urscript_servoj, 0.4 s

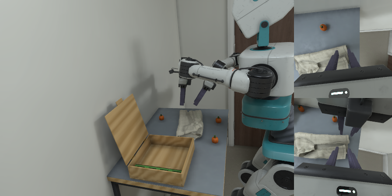R joints 74 44 -80 134 -130 83 72, 436 -87 84, 51 21 -84, 31 -95 -6, 37. L joints 97 -9 -101 58 -86 86 84, 523 -67 82, 12 9 -99, 31 -95 -5, 37. Torso joints 307. Base. Camera -62 1080 609, 56 -75 -34, -82 -55 -14
servoj([1.2862, 0.7604, -1.4029, 2.3375, -2.2698, 1.4472, 1.2556]) # right
rq_move(181) # right
servoj([1.6997, -0.1570, -1.7630, 1.0104, -1.4926, 1.4967, 1.4646]) # left
rq_move(182) # left
set_torso([0.307])
set_base([0.000, 0.000, 0.0000])

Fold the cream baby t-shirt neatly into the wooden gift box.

servoj([1.2362, 0.7863, -1.4257, 2.3341, -2.3277, 1.3980, 1.2502]) # right
servoj([1.6637, -0.1896, -1.7869, 0.9673, -1.5070, 1.4841, 1.4703]) # left
set_base([0.000, 0.000, -0.0002])
